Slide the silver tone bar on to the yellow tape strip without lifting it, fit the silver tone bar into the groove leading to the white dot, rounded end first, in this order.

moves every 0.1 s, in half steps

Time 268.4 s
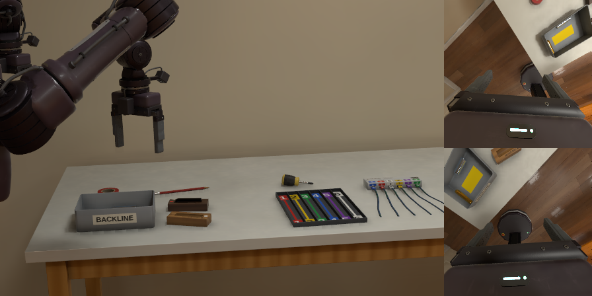C514 R449599659500600500581500441110e464516586 L362582724500600500581500441110e307505671

R501498496500500500483 L501498496
R497500505502498499500
R494502519504494501500
R484504541509486501500
R475506567515476499500
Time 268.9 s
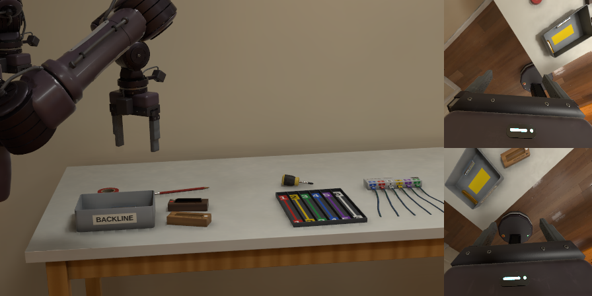C514 R446600666499600505585503448093e463517589 L362582724500600500581500441110e308505671

R468506588518470498500
R463506600522466497500e463512554
R463508607524464496500e457514556
R463508607523464494500
R462512605523466493500
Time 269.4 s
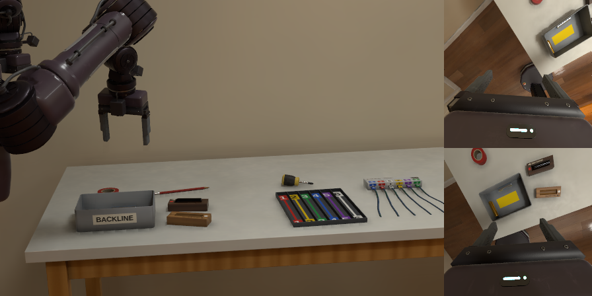C514 R436602695498597524598507479093e453520603 L362582724500600500581500441110e307505671

R462512605525466492500
R465516600522468491500
R470522590522470491500
R477524566517478493500
R487524538511488496500e474524523
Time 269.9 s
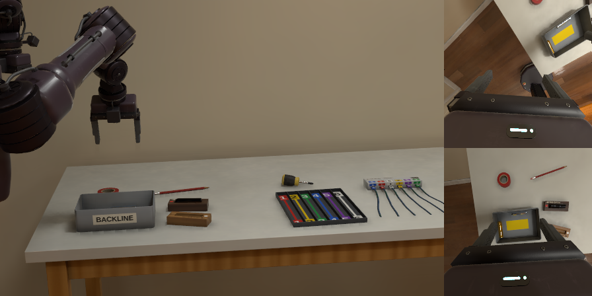C514 R428608719497592539600501505093e441530615 L362582724500600500581500441110e307505671

R494516514e485514513
R500506500502498499500e494512506
hold
hold
hold
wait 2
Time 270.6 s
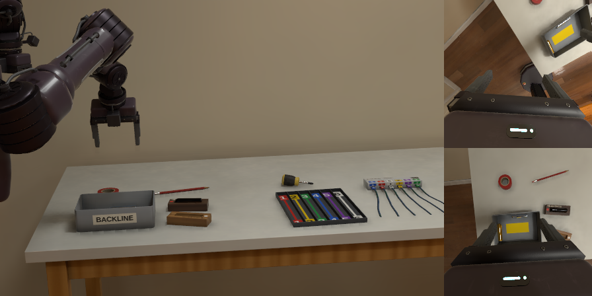C514 R428610720497591540600500507093e440531616 L362582724500600500581500441110e308505671

R501496491
hold
hold
hold
hold
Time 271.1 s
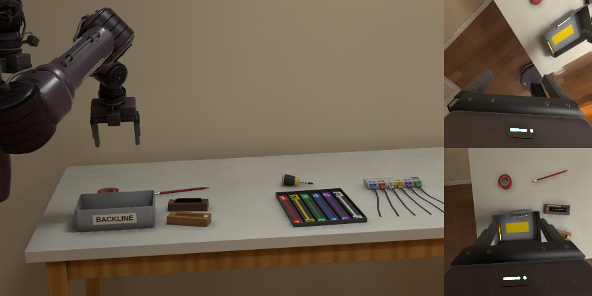C514 R428610719497591540600500507093e440530616 L362582724500600500581500441110e308505671

R499504496 L499502498
R499514496e496520506 L499514498e508516504
R501528496e497536503 L501528496e508532504
R501540496e497548505 L501540496e508542504
R501550497e497552505 L501550496e504546507
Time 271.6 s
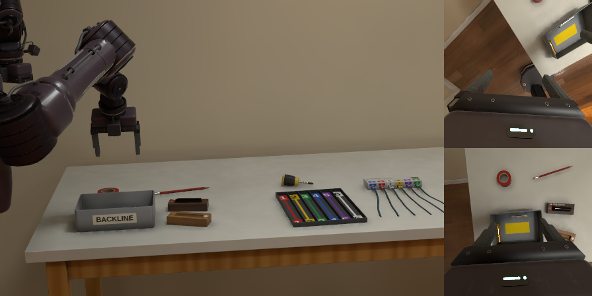C514 R428618719497592540600500507093e441536616 L362590724500600500581500441110e307511671

R501546497e496548506 L499546496e506544506
R501538496e497544503 L499538498e508542504
R501534496e497544503 L501534497e509540503
R501534496e495544504 L501536496e508540504
R501536496e495544504 L501536496e507540502
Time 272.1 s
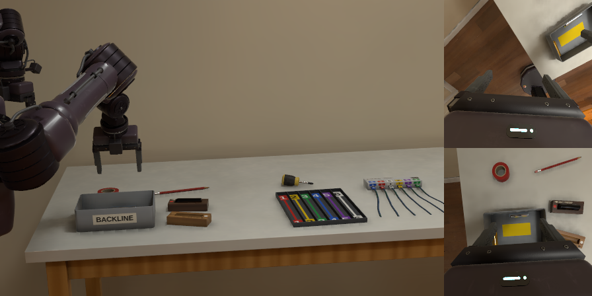C514 R428629719497591540600500507093e441548616 L362601724500600500581500441110e307522671

R499536496e495546504 L501536496e507542502
R499538496e495546504 L501538496e509542503
R501540496e497546503 L501538497e508542504
R501534496e497544503 L499534498e509540501
R501522497e494536502 L499522496e510534499
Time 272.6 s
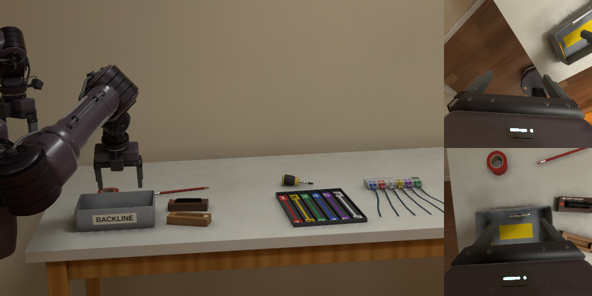C514 R428640719497592540600500507093e441559616 L362612724500600500581500441110e307533671

Re494520502
L501498496
hold
hold
hold
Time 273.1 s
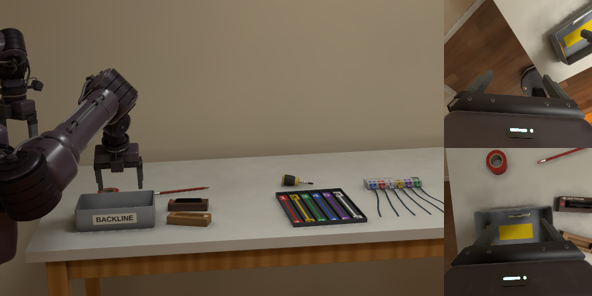C514 R428640719497592540600500507093e440560616 L362612724500600500581500441110e308535671

R500514500
R499530504502500499500
R497548511
R497560516
R499554515
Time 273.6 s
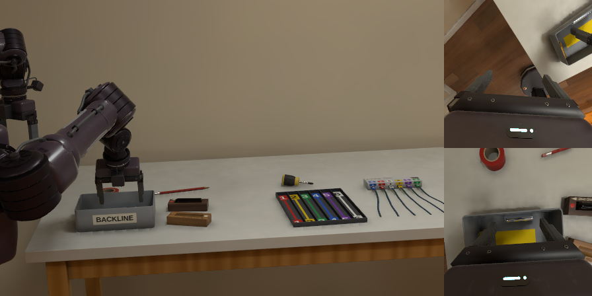C514 R427652723497591540600500507093e438568620 L362612724500600500581500441110e308535671

R499540511
R501530508e485542513
R499524504e485542513
R501512502
hold
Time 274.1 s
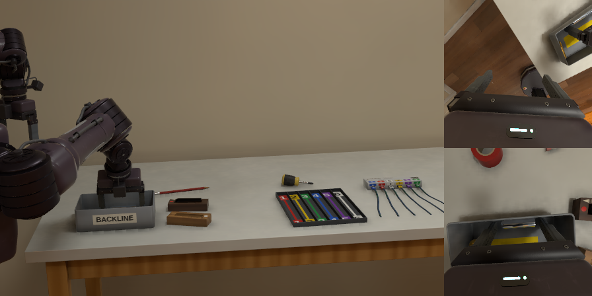C514 R427658726497591541600500507093e435576623 L362612724500600500581500441110e307535671

R499498496
hold
R501498496500502500473
hold
hold
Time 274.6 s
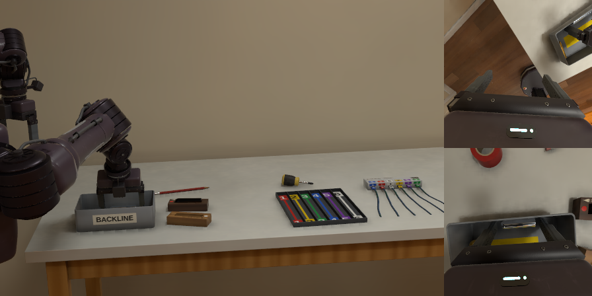C514 R427658725498591541600500506093e435577623 L362612724500600500581500441110e307535671

hold
hold
hold
hold
hold
R500498494
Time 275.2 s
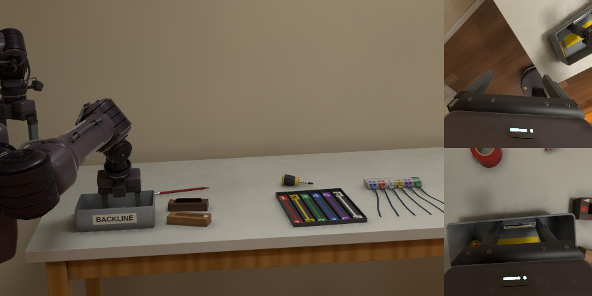C514 R427658725498591541600500506072e435577623 L362612724500600500581500441110e307535671

R500498487502500499490
R500500479
R500500466500500500500
R497500453
R495500447
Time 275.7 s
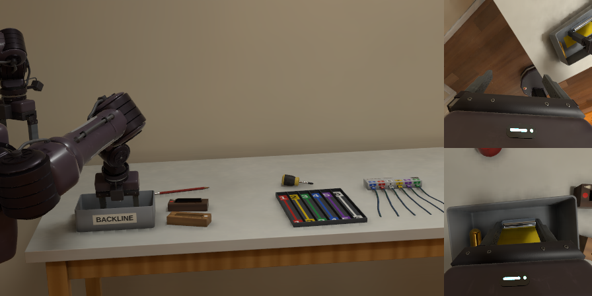C514 R427658718498591541600500506072e443573619 L362612724500600500581500441110e307535671

R497500451
R498500463
R498500475e508490491
R498500486
hold
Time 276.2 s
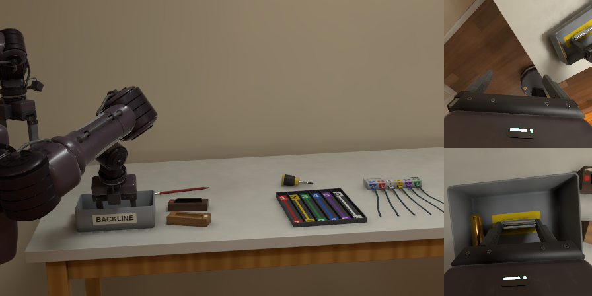C514 R426658711498591541600500506072e450569614 L362612724500600500581500441110e308535671

hold
R501500497
R501500497500498500514
hold
R501500497500500500500
hold
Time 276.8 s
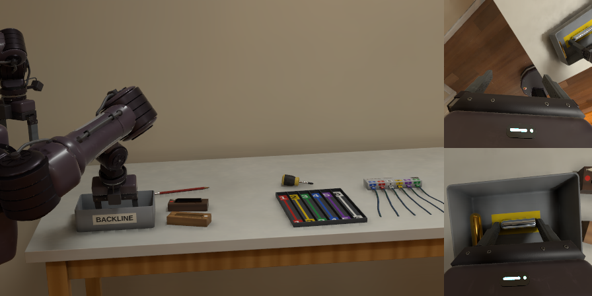C514 R426659711497591541600500507080e450569614 L362612724500600500581500441110e308535671

hold
hold
R499496498
R499484498
R501470497499498498500
R501462496498484492500
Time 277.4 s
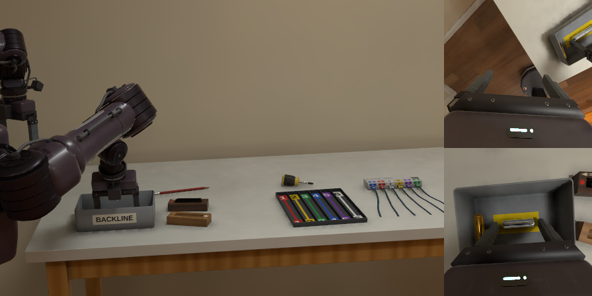C514 R426655711498591540600499509086e449568614 L362612724500600500581500441110e308535671

R499462496498468486460
R501476497496456482460
R502492499493450479460
R502498499493446477500
R499496498495446478500
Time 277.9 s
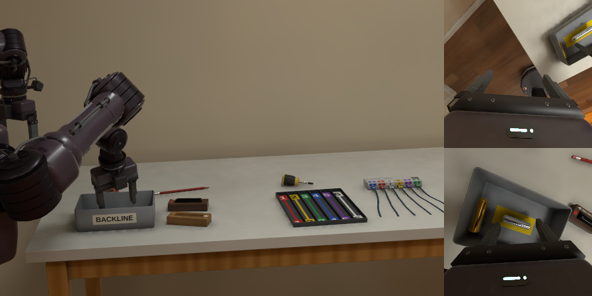C514 R426651711498594534584483552069e444562615 L362612724500600500581500441110e308535671

R499496498494446481460
R501498497494446481473e479512513
R501498497494444481500e484524516
R501498496494444481500
R499498498494444483500e477512514
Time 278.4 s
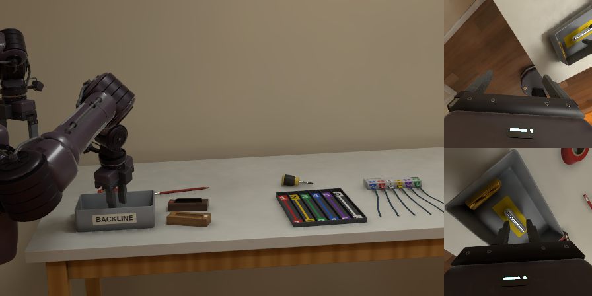C514 R426650711498596528547476585035e439563618 L362612724500600500581500441110e308535671

R501498497493444483500e478522516
R501502496493444485500e476526518
R501504497494448487500
R499508498495462491500
R501506497498476494500e485520511
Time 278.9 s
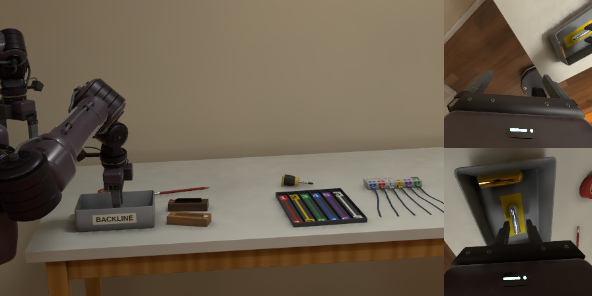C514 R426652712499598521497479598035e433566621 L362612724500600500581500441110e308535671

R501504496
R503500495500498500500
hold
hold
R499510496
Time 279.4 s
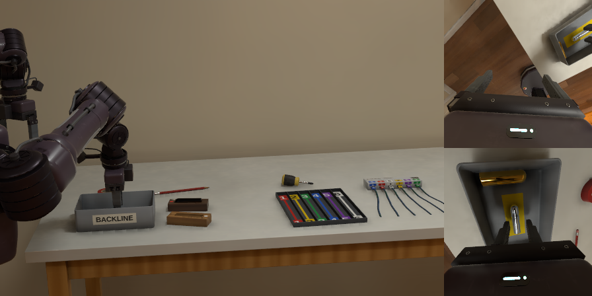C514 R426652712498598521494479598035e433568621 L362612724500600500581500441110e308535671

R498520494
R498524494499498498500
R501520496501498497465
R501512496502500499500
R501504496
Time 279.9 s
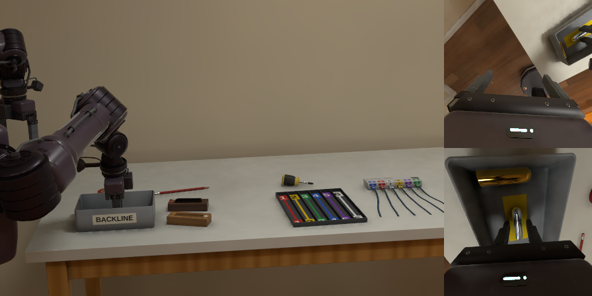C514 R426658711499598521493479597035e434570622 L362612724500600500581500441110e308535671

hold
hold
hold
hold
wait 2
R501482496
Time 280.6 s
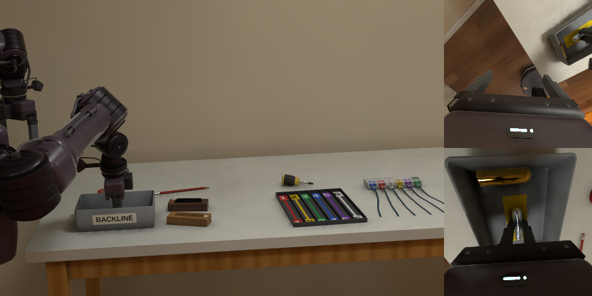C514 R426658711499598521493479597018e434570622 L362612724500600500581500441110e308535671

R501460496
R501430496
R503412495499494498500
R517418493500474494500
R530440490499452490500
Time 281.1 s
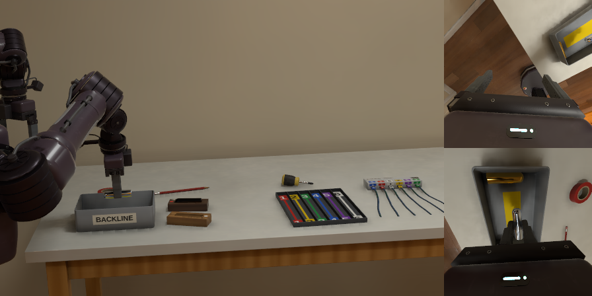C514 R427641711499598521484479596018e433561619 L362612724500600500581500441110e308535671

R542466488500440487500
R542482488500438487500e509494495
R542492488499438485500e512506498
R541498489499436485500e514510498
R542500488499436485500e511512501
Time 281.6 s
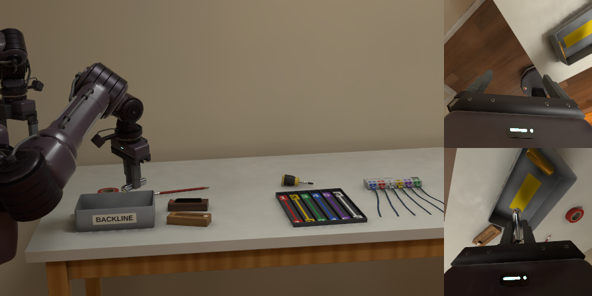C514 R439636709500598520431485570018e436558617 L362612724500600500581500441110e308535671

R542498488499436485500e512510498
R542498488499436485500e513514500
R542498488500436487500e511514503
R542500488500436487500e511512501
R541500489499436485500e507514502
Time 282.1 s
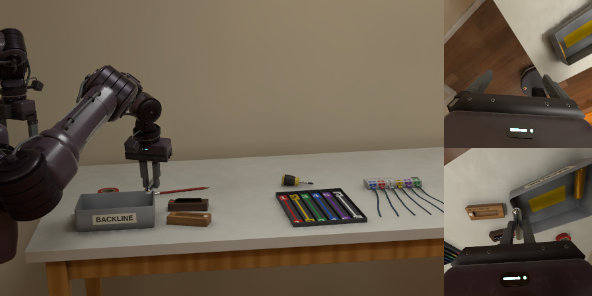C514 R451636707500598520402497517018e441559615 L362612724500600500581500441110e307535671

R541498489499436485500e504516505
R541498489499436485500e506516504
R542500486499436485500e504520507
R540502487498436488500e504520505
R541504489498436488500e502520506
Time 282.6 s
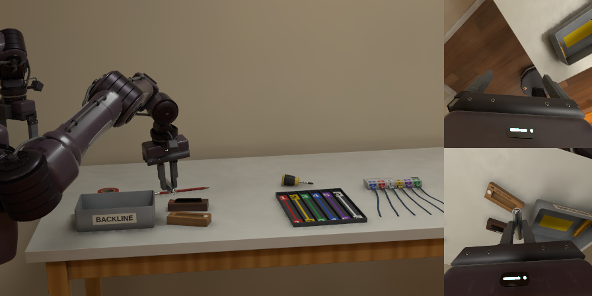C514 R462637705501598519410509458018e443562615 L362612724500600500581500441110e307535671

R539506490500436487500e504518505
R536512488500436487500e506520504
R532518488499436490500e504524507
R526530489499438492500e506526506
R520538491502444493500
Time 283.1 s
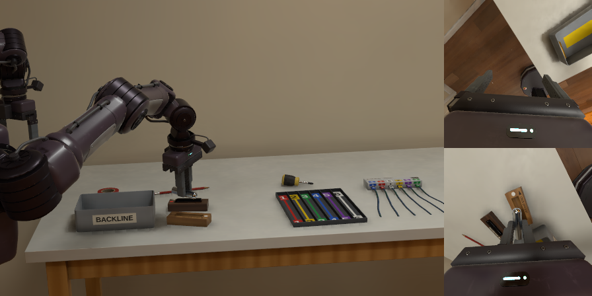C514 R472642704500598519452516414018e446566615 L362612724500600500581500441110e307535671

R510538492501458496500
R504528494501476497500
R499514496500490500500
R498502494500496500500
hold
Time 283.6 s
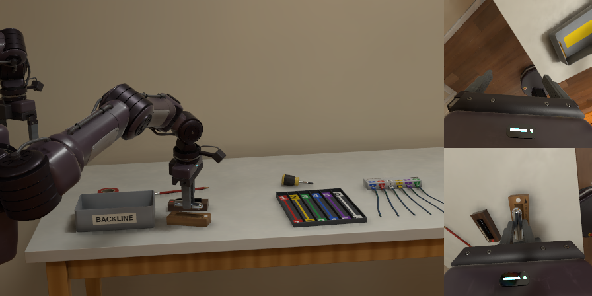C514 R473649704497598519472517405018e448568615 L362612724500600500581500441110e307535671

R501496496
hold
hold
R498504494
R498512494501502502500
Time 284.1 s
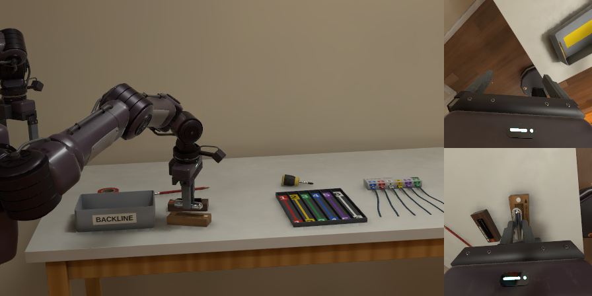C514 R473649704497598519473517405018e448568615 L362612724500600500581500441110e307535671

R500516494
R500516494
R498516494
R498512494
R499504496
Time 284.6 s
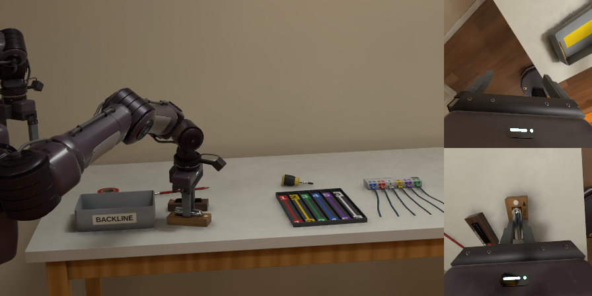C514 R473654703497598519472517406018e449571615 L362612724500600500581500441110e307535671

hold
hold
hold
R500498494502500499510
R500498494502500499509
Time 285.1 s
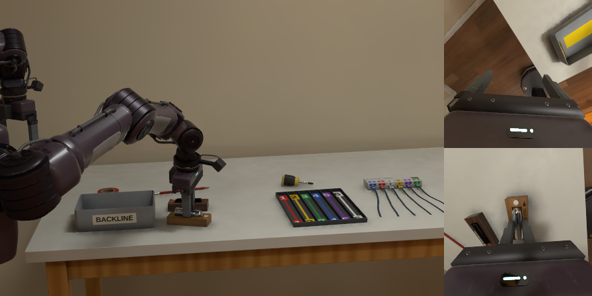C514 R473654703497598519472518406018e449571615 L362612724500600500581500441110e307535671

hold
hold
hold
hold
R498492494500500500522
R497476490
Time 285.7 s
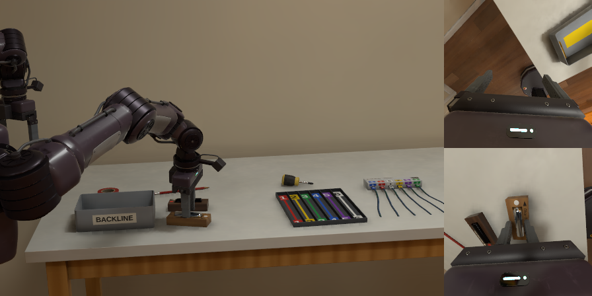C514 R473654703497598519472518406027e449570615 L362612724500600500581500441110e307535671

R495450485
R492422475
R491404471
R491400471
R490414476
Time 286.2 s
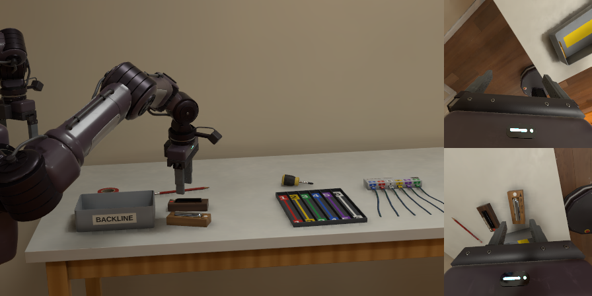C514 R471633698497598520472518406049e451555608 L362612724500600500581500441110e307535671

R494440483
R496468489
hold
hold
hold
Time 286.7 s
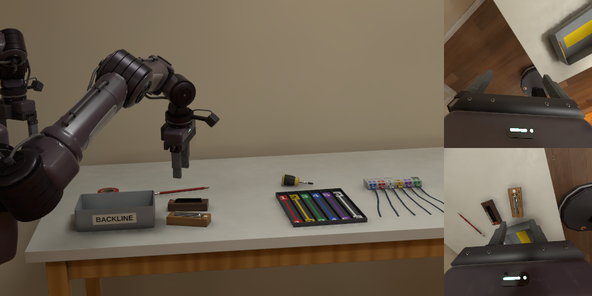C514 R470624696497598519472518406049e449550606 L362612724500600500581500441110e307535671

R501498496
hold
hold
hold
hold
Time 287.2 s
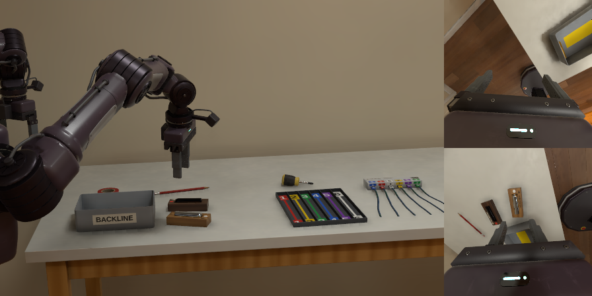C514 R470624696497598519472518406049e449550606 L362612724500600500581500441110e307535671

hold
hold
hold
hold
hold
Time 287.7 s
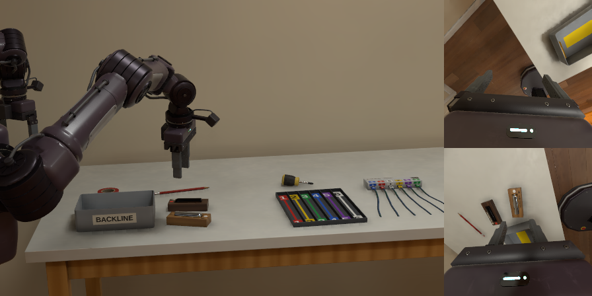C514 R470624696497598519472518406049e449550606 L362612724500600500581500441110e307535671

done
